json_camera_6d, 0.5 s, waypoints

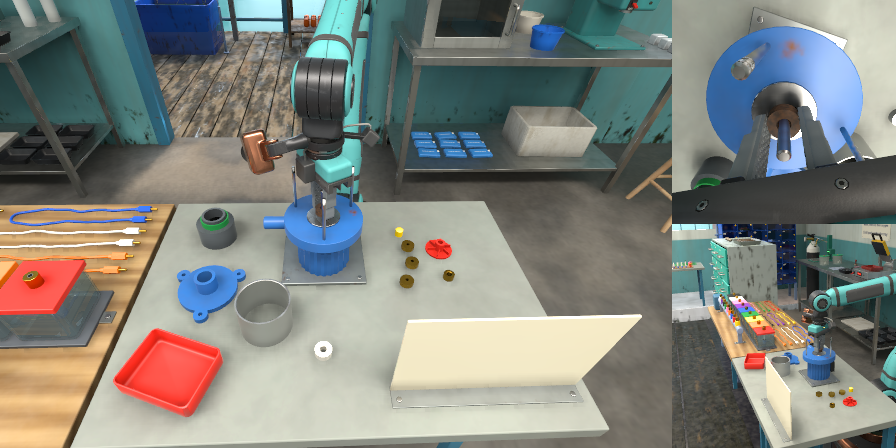R -24 -32 691, -2 74 67, 54 57 -62, 28. Camera 582, 2 -75 -66
{"arm": {"position": [-0.024, -0.032, 0.691], "rotation": [0.843, -0.345, 0.412, 0.537, 0.573, -0.619], "gripper": 0.028}}

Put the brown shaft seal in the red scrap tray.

{"arm": {"position": [-0.023, -0.081, 0.647], "rotation": [0.843, -0.345, 0.413, 0.538, 0.571, -0.620], "gripper": 0.017}}
